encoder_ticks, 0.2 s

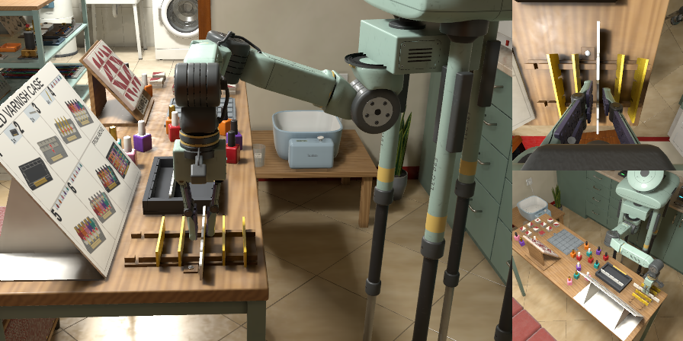R joints 6 110 -87 84 -71 95 -1, 667 343 51, 0 0 -100, -98 18 0, 16. Torso joints 572. Base. Camera 790 1277 562, -21 -89 -40, -97 22 1
2121,3298,1058,3004,1244,3126,2039,16,572,0,0,2048

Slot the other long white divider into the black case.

2123,3288,1050,3014,1237,3116,2043,16,572,0,0,2048
